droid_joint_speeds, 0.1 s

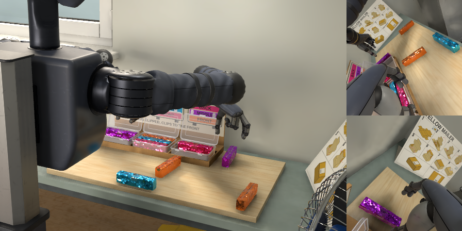R joints 84 31 -93 67 56 -103 121, 643 -315 132, 0 0 -100, 6 -100 0, 77, tips 15 2 125, 24 91 126, 6 96 125, -10 40 66, -21 39 60. L joints 89 32 -96 86 117 -57 -49, 536 43 161, 0 0 -100, 6 100 0, 44, tips 15 -17 124, 23 -76 125, 7 -76 126, -10 -40 66, -21 -39 59. Torso joints 697. Base. Camera -897 -731 701, 88 36 -31, 39 -92 4

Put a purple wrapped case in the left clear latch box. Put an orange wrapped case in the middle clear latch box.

[-0.04, -0.02, -0.02, -0.02, -0.02, 0.03, 0.03, 0.36, 0.001, 0.050, -0.006, -0.001, -0.066, -0.008, 0.000, -0.056, 0.000, 0.000, 0.000, 0.000, 0.000, 0.000, 0.000, -0.01, -0.55, -0.19, -0.02, -0.14, 0.39, 0.40, 0.54, 0.000, 0.000, 0.000, 0.000, 0.000, 0.000, 0.000, 0.000, 0.000, 0.000, 0.000, 0.000, 0.000, 0.000, 0.000, -0.002, 0.000, 0.000, 0.00]
